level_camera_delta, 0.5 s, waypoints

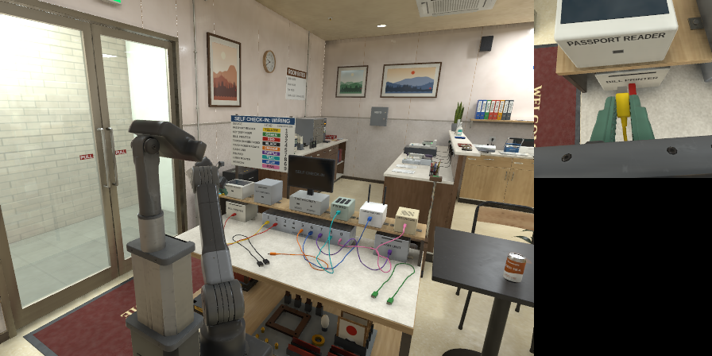R -226 470 1547, 33 77 55, 86 -1 -51, 15. Base. Camera 656, 0 24 97, 100 -2 0

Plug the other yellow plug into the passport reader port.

R510502520501500500485 B500500500
